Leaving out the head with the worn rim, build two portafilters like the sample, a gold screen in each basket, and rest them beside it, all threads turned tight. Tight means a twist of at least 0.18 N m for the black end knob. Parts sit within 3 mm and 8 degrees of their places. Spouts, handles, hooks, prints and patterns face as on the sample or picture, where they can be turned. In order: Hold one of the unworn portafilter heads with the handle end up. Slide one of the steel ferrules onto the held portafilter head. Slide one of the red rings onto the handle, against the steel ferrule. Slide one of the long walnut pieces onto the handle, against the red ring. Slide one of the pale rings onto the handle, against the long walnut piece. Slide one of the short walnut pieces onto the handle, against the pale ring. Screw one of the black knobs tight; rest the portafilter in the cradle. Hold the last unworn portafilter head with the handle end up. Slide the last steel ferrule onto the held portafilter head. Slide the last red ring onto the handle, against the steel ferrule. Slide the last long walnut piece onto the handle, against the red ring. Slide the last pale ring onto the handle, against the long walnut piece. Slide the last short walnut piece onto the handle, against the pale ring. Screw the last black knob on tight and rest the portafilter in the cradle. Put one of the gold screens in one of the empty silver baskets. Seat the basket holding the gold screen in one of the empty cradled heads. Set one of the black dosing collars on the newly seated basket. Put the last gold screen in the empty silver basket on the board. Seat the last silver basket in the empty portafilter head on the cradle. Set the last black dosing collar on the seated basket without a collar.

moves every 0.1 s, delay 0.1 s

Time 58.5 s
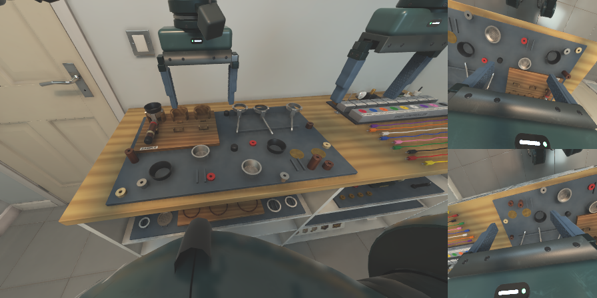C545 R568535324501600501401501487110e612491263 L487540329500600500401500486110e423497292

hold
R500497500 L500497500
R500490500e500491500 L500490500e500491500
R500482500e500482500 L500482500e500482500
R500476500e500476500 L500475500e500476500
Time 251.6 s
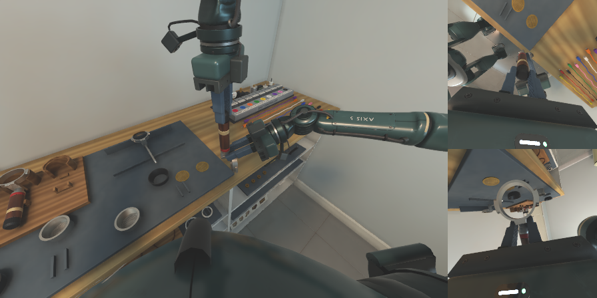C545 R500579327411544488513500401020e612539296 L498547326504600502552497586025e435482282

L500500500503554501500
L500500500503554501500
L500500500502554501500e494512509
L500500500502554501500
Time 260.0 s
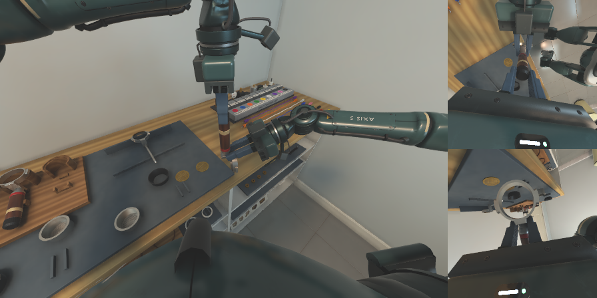C545 R500578327411544488513500401020e613539296 L498548326504600502487502401025e427503297

L500500500502554501500
L500500500502555501500
L500500500503555501500e500508504
L500500500503554501500
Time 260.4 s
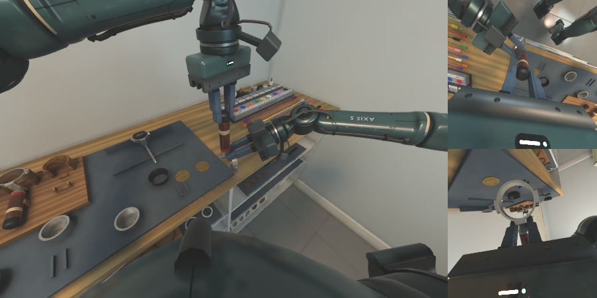C545 R500578327411544488513500401020e613539296 L498548326504600501427504432025e427508299

L500500500502554501500
L500500500502554501500
L500500500503554501500
L500500499503554501500
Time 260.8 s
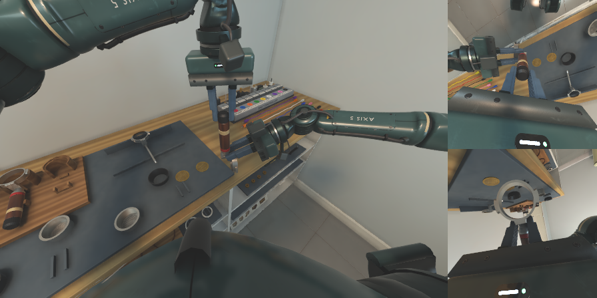C545 R500579327411544488513500401020e612539296 L498548326504600501401504513025e427512301

L500500499503554501500e500506502
L500500500502553501500
L500500500502546501500
L500500500502535500500
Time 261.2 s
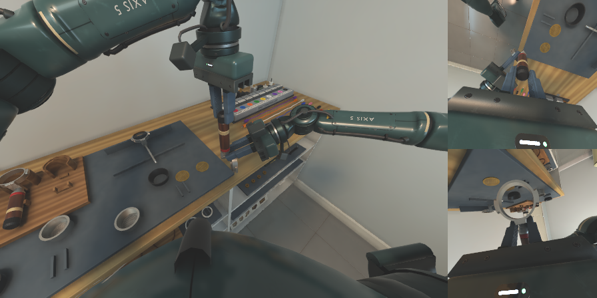C545 R500579327411544488513500401020e612539296 L498548326504600501431502572025e428515302

L500500500501520500500
L500499500500508500500
hold
hold
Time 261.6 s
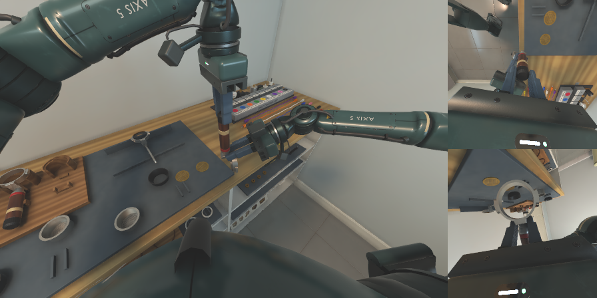C545 R500578327411544488513500401020e612539296 L498548326504600501459501591025e428517303

L500500500500499500510
L500500500500497500509
L500500500500486500500
L500499500499473500500
L500499500498460499500
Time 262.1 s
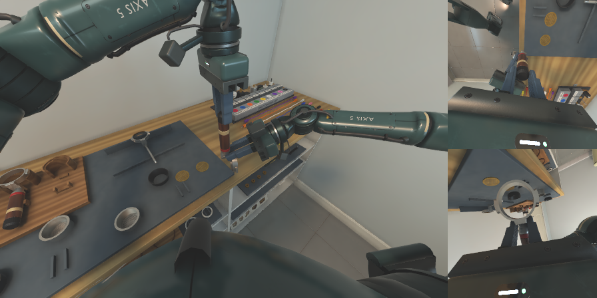C545 R500579327411544488513500401020e612539296 L498548326504600501451501587025e428516303

L500500500498451499500
L500501499498447499500e497490496
L500500499498446499500
L500500500497446499500
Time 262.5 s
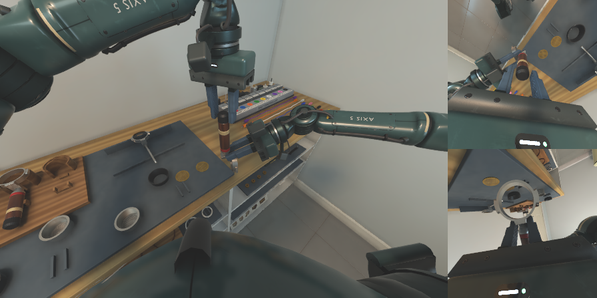C545 R500579327411544488513500401020e612539296 L498548326504600502408503540034e427513301

L500500500497446499500
L500500500497446499500
L500499500498446499500
L500499500498446499500e499487494
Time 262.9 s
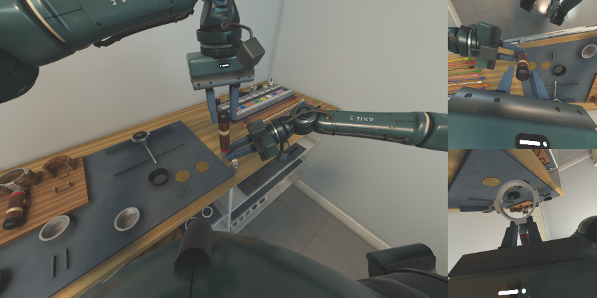C545 R500579327411544488513500401020e612539296 L498548326504600501407504464034e427510300

L500500500497446499500
L500500500497446499500
L500500500498446499500
L499500500498446499500
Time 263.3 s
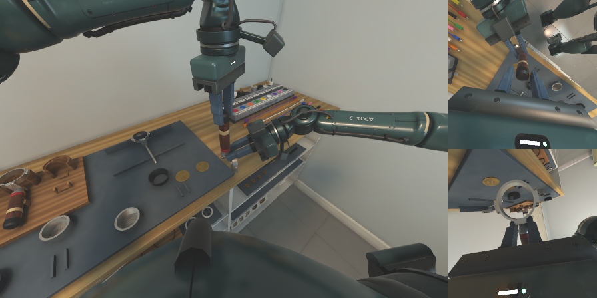C545 R500579327411544488513500401020e612539296 L498548326504600501459503409034e427505298

L500500500498446499500e501486493
L500500499497446499500
L501500499497446499500
L500500500497446499500
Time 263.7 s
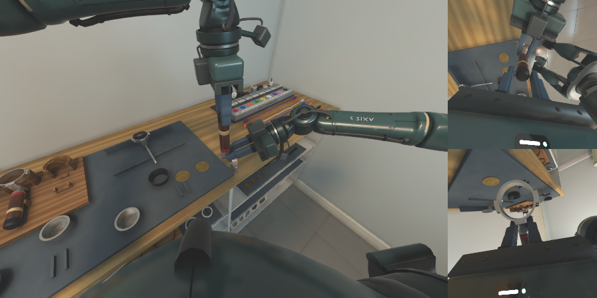C545 R500579327411544488513500401020e612539296 L498548326504600502536500407034e427500295

L500500500498447500500
L500500500498455500500
L500500500499465499466e503489493
L500500500499479499500
